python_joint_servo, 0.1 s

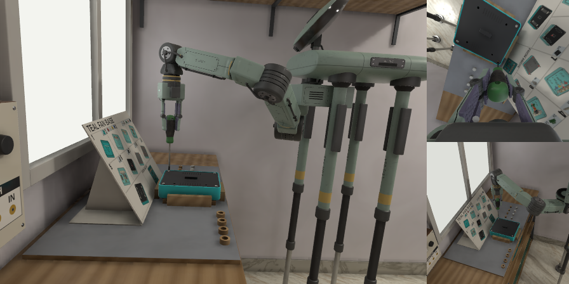R joints -67 116 77 92 63 101 34, 700 132 1005, 0 0 -100, 90 44 0, 31. Torso joints 585. Base. Camera 600 1152 1144, -5 -98 -19, -100 4 6
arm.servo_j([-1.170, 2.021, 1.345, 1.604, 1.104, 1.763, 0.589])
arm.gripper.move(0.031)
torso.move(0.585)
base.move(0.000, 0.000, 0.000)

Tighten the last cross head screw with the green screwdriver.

arm.servo_j([-1.174, 2.033, 1.357, 1.604, 1.092, 1.750, 0.073])
arm.gripper.move(0.023)
torso.move(0.586)
